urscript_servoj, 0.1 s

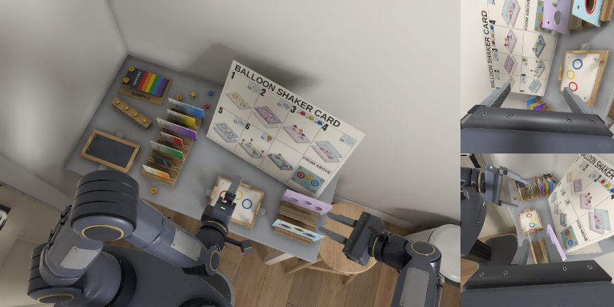R joints 58 26 28 92 20 75 58, 426 -327 224, 15 77 -61, 99 -16 4, 33. L joints -54 50 6 123 74 -64 57, 403 -72 175, 86 1 -50, -50 0 -86, 110. Torso joints 533. Base. Camera 177 -126 1109, 33 11 -94, 41 -91 4
servoj([1.0131, 0.4477, 0.4921, 1.6090, 0.3514, 1.3070, 1.0139]) # right
rq_move(178) # right
servoj([-0.9509, 0.8684, 0.1104, 2.1473, 1.2950, -1.1221, 1.0026]) # left
rq_move(0) # left
set_torso([0.533])
set_base([0.000, 0.000, 0.0000])

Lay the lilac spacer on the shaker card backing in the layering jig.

servoj([0.8733, 0.5153, 0.4554, 1.5264, 0.1862, 1.2677, 1.0884]) # right
set_base([0.000, 0.000, -0.0001])
